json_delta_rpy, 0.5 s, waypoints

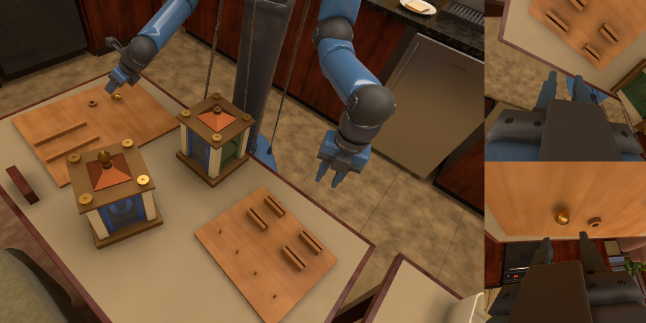R 335 -366 78, 1 -60 -80, 100 1 0, 45. L 502 379 220, 0 0 -100, 1 -100 0, 28. Base. Camera 992 280 765, -62 -14 -77, -37 92 13

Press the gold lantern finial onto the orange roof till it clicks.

{"right": {"position": {"x": -0.7, "y": -2.5, "z": -2.1}, "rotation": {"roll": -2.1, "pitch": -0.3, "yaw": 10.8}}, "left": {"position": {"x": 0.2, "y": 0.0, "z": -0.1}}, "base": {"forward": 0.0, "left": 0.1, "turn_left": 0.0}}
